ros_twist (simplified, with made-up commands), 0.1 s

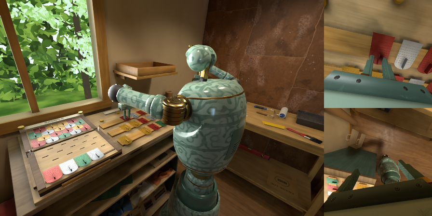R 337 -431 240, 0 1 -100, -86 -50 -1, 110. L 592 142 51, 0 1 -100, 0 -100 -1, 24. Base. Camera -266 687 567, 62 -68 -40, -72 -69 6

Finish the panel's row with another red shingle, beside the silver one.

right_twist: {linear: {x: 0.000, y: 0.000, z: 0.000}, angular: {x: 0.00, y: 0.00, z: 0.00}}
right_gripper: {position: 0.110}
left_twist: {linear: {x: -0.003, y: -0.001, z: -0.006}, angular: {x: 0.00, y: 0.00, z: 0.00}}
left_gripper: {position: 0.024}
cmd_vel: {linear: {x: 0.000, y: 0.000}, angular: {z: 0.00}}
